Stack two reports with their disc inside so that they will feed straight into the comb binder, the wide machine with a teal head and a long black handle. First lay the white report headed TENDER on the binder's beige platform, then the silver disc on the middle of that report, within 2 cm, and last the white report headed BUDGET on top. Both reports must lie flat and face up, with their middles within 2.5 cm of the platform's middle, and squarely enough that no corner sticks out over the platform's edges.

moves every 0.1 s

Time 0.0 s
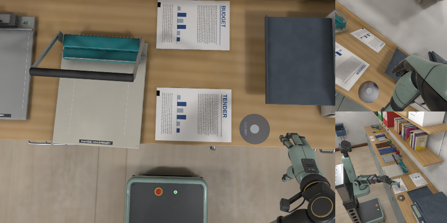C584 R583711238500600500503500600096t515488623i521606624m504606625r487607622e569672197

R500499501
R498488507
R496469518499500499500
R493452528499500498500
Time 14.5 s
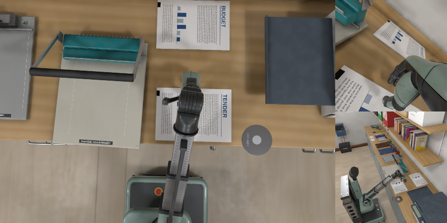C584 R517774302504599487510512599033t515523624i521571625m504573625r488573622e513735261

R499501501
hold
hold
R500506500
R500512501
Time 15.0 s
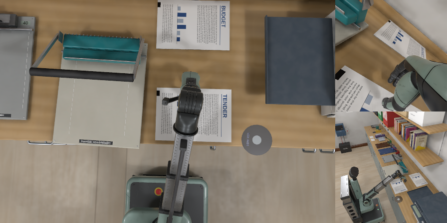C584 R517775302503599487509512599035t515521624i521572625m504572626r488573622e513736262

R500515501
R500514500
R501509495
R501505489
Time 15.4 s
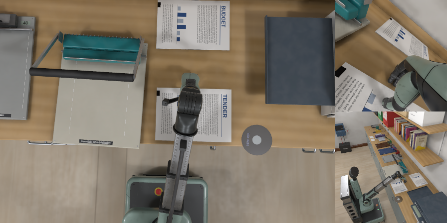C584 R517778302503599488509512599036t515521624i521573625m504572626r488573622e513740261

R504502479
R506502470
R508502462
R509502460
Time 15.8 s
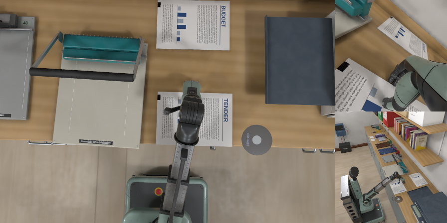C584 R518778293503599488509511599036t515521624i521573625m504573626r488573622e514740254

R508502466
R506500475m500499499
R505487486501499501500i500498500
R505475492504497502500
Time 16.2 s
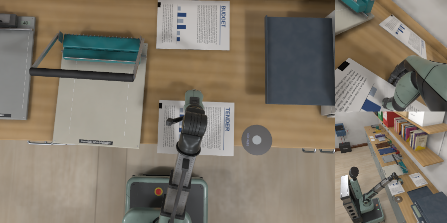C584 R520777286503599489509511599036t515521624i521572625m504572625r488573622e516741246

R506474494509493504500i500499500
R508481493514490506500i500501500
R509492489517487507500
R510497486519486507500
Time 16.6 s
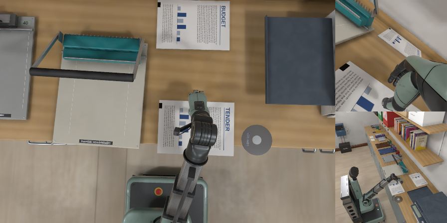C584 R522771284498600503498497600036t515521624i521572625m504572625r488573622e521738239

R510499482520486508500
R510499480520486508500
R511499476520486508500
R511500473520486508500
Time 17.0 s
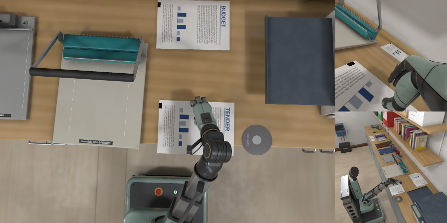C584 R525771278488597523484475596036t515521624i521572625m504572625r488573622e530745226

R511500470520486508500
R510500467520486508500
R510500464520486508500
R510501461520486508500
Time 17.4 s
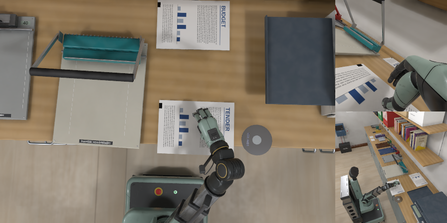C584 R527771268476588540473454585036t515521624i521572625m504572625r488573622e539755212

R510501458520486508500
R510501455520486508500
R510501452519486508500
R510501449519486508500
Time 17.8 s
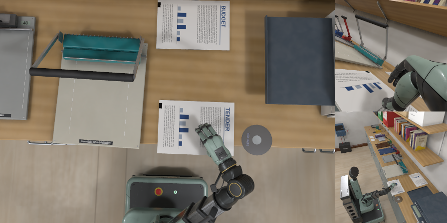C584 R530770255462575554466435568036t515521624i521572625m504572625r488573622e547766199

R510502446519486508500
R510504444519486508500
R509510447520487509500
R507520454519489510500
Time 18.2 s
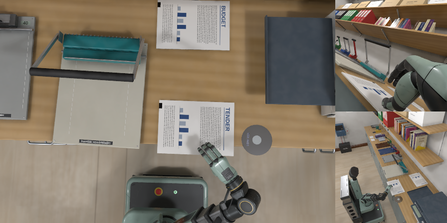C584 R532771238448559562465419547036t515521624i521572625m504572625r488573622e554777186

R505531468517492510500
R503537482514496510500
R501530493509498508500
hold
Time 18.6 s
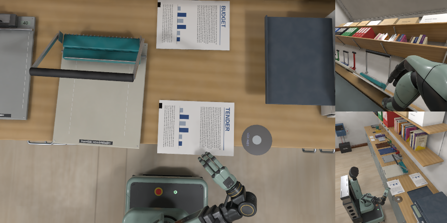C584 R533780232440544567471410533036t515521624i521572625m504572625r488573622e555794180

R500508500
hold
hold
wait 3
R500500502
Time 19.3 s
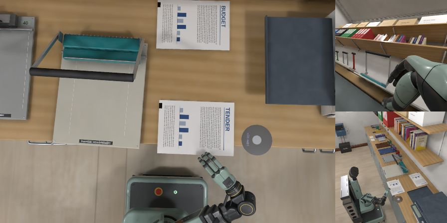C584 R533782232440543567472410532036t515521624i521572625m504572625r488573622e555797180

hold
hold
hold
hold
R497499507t500503500i500497500m500498500r500496500
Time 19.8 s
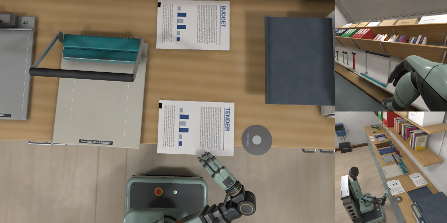C584 R533782232440543567472410532036t515521624i521572625m504572625r488573622e555797180

R494499514t500505500i500495500m500496500r500495500
R492499520r500495500
R491500522t500504500i500495500m500496500r500495500
R491500522500501500500t500504500i500495500m500496500r500495500
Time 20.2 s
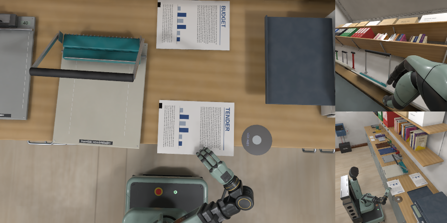C584 R530782238439543567472410532025t515527624i521566625m504567625r488567622e554797184

R491500521i500495500r500495500
R493500516t500504500i500495500m500496500r500495500
Rt500504500i500495500m500496500r500495500
Rt500504500i500495500r500495500
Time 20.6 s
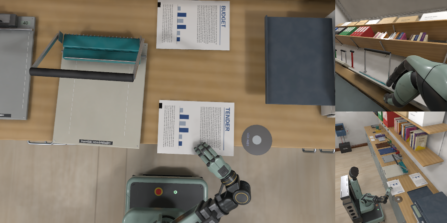C584 R528782242440543568472410532015t515531624i521560625m504562625r488560622e552797188

Rt500504500i500495500m500496500r500495500
Rt500504500i500495500m500496500r500495500
Rt500504500i500495500m500496500r500495500
Rt500504500i500500499m500496500r500494500
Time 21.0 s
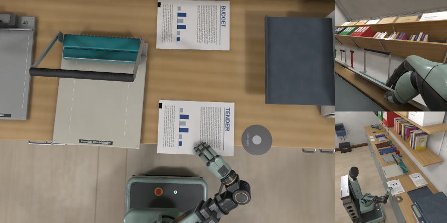C584 R528782243440543568472410532007t515535624i521556626m504558625r487555622e552797188

R500497501t500499500i500500499m500496500r500499500
R500485501502500502500t500499500m500496500r500500499
R500469503504500503500t500508498i500495499m500500499r500497499
R500453505506500505500t502523492i499488496m500498498r500496498
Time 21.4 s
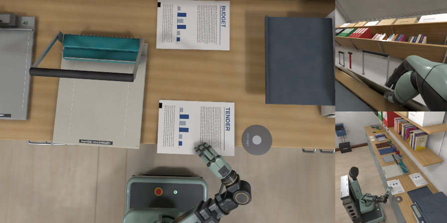C584 R528777243439540569474408530003t515537624i521555625m504555624r487553622e552795188

R501441508506500506500t504532485i499483492m500494496r501496498
R501434511507500506500t504531484i498481491m500493497r501496498
R501430512507500506500i498479490m500494497
R500428513507500506500
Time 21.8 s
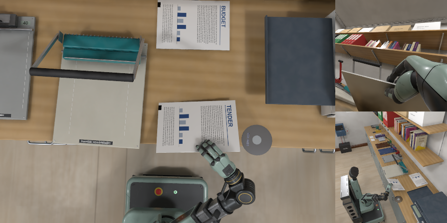C584 R528757246437532571479405524000t518542623i523556625m504553623r488550620e553783192

R500430513507500506500t501528486
R500448510505500505500t501526486i497476488m501494497
R500469506t500525487
hold
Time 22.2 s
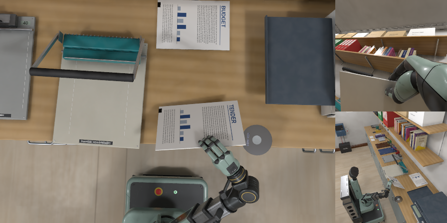C584 R529741249436526573484403520000t518543622i522557626m505553623r488550620e554770196

R500495501
hold
Rt499525488r500497499
R500499500
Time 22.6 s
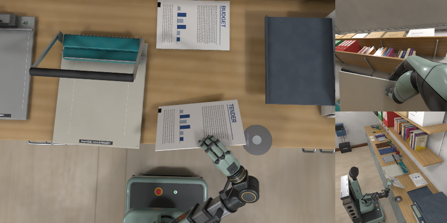C584 R529740249436525573484403519000t518543622i522557626m505553624r488549620e554770196

R500494500501500500500e499495500
R500486500e500487500
R500477501e500478500
R500472501t498524488r501497499e500473501
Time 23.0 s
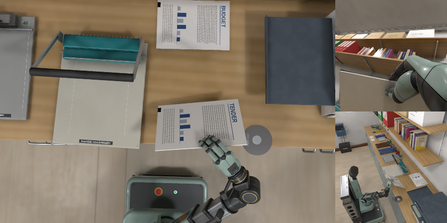C584 R529736249436525573484403519000t518542623i522557626m505553624r488549620e554767196

R500474501e499474500
R500480501
hold
R500495500
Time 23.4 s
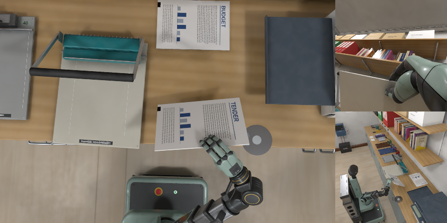C584 R528730249436525573484403519000t518542623i522557626m505553624r488549621e554760196

Rt497524488i497475487r501496498
hold
hold
R479501506
R458503512501502500500
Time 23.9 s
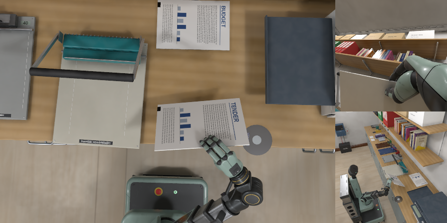C584 R528730249436525573484403519000t517542623i522557626m505553623r489549620e553760196

R440504516
R434505518501503500500t496523489i497474487
R432505518501503500500
R431505518501503500500
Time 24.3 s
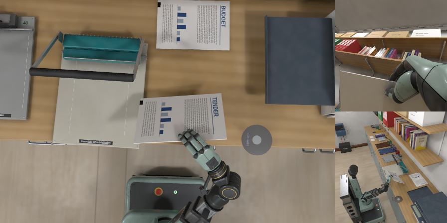C584 R509732255438525574484403519000t517542623i522556626m505553623r489549620e537762199

R430505517501503501500
R430505517500503501500
R430505517500503500500
R430505518501503500500
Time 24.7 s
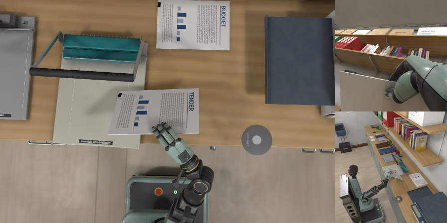C584 R488734261440525576485403520000t517542623i522556626m505553623r489549620e518765202

R430505518501503500500
R431505518501503500500t495523489
R431505518501503500500
R431505518501503500500
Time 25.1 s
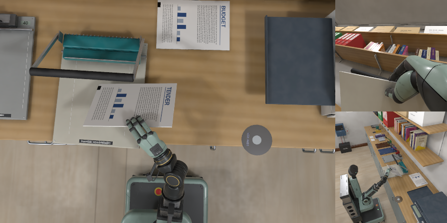C584 R466736267443525578486403520000t517542623i522556626m505553623r489549620e501767206

R430505518
R430505518501503500500
R430505517
R434507516501503500500
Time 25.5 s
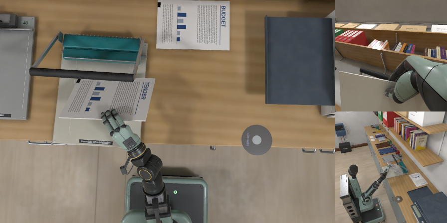C584 R445738273445524580486403520000t517542623i522556626m505553623r489549620e483768210

R450515511500502500500
R468523504499501499500
R486528496495498497500
R496529489491497494500
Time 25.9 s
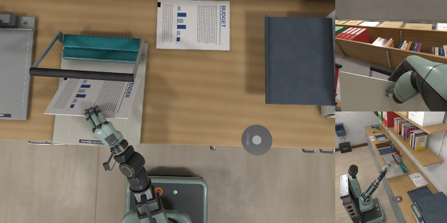C584 R432744275446526580486403521000t517542623i522556626m505553623r489549620e473772211

R501528486488496491500t494523489r500496497
R502527485487496490500
R503519489490497492500
R502511494
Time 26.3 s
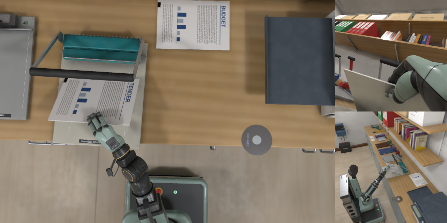C584 R432752270446540574476408532000t516540624i522554625m505552623r488548619e475773207

Rt496526487m500496498r501497499
R501501500499499499500
R501500500
hold
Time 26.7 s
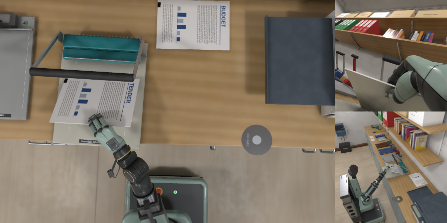C584 R433754270446543573474410534000t515540624i522554625m504552623r489548620e476772207

hold
R501506498496500497500t495523489i498480490m500498499r500498499
R501513496492500494500t496517493i498484493m500499500r500499499
R501519493489500492500t497513495i499487494m500501501
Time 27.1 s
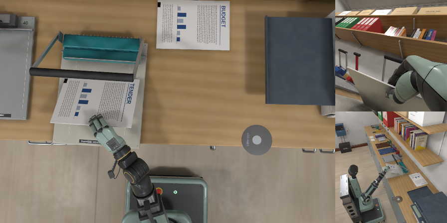C584 R433756269447547571471412538000t514539624i519554625m504552623r488548620e476772206

R501522493488500491500t498510496i500490495m500502501r499500500
R501522493489500491500t499509497i501491496m500503501r499503502
R501521494490500491500t499508497i500493497m500502500
R501520495491500493500t499507498i500494498m500501500
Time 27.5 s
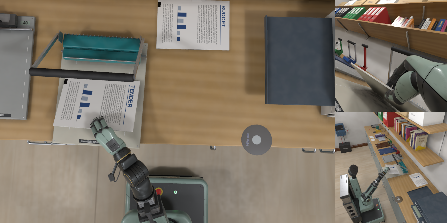C584 R433764266452559565464420547003t515537624i521554625m504554624r488550621e476771204

R501519496492500494500t499506498i499494498
R501519497493500495500i499495498
R500518497493500495500m500501501
R500513498494500495500i500495499
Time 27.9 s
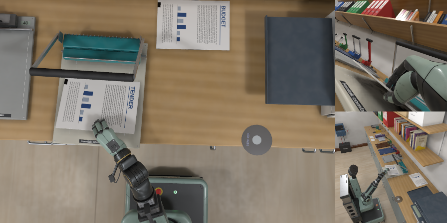C584 R433770265455565561461424553009t516532625i521556625m504557625r487551622e476773203

Rt498510498
Rm500498499
Ri500494498r500499500
hold
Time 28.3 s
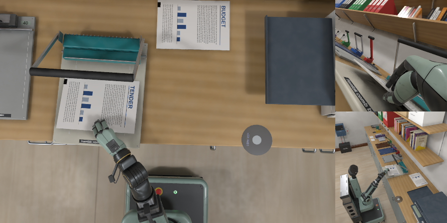C584 R433771265456568559460426554011t516531626i521557626m504558625r487552622e475773203

hold
R501499501500500500500t499505499i500497499m500499500r500499500
Rt500499500i500499500m500499500r500500499
Ri500501500m500501500r500501500
R500500501
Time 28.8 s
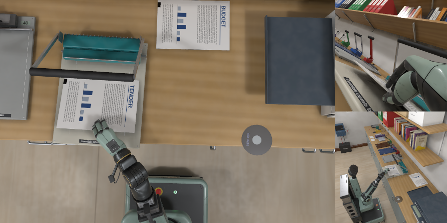C584 R433771265456568560460426554013t516529626i521558626m504558625r487552622e475773203

Rt500499500i500502500m500502500r500502500
Rm500502500r500502500
Rt500496499i500505500m500505500r500505500
Rt499499499m500504500r500508500
Rt499501498r500508500
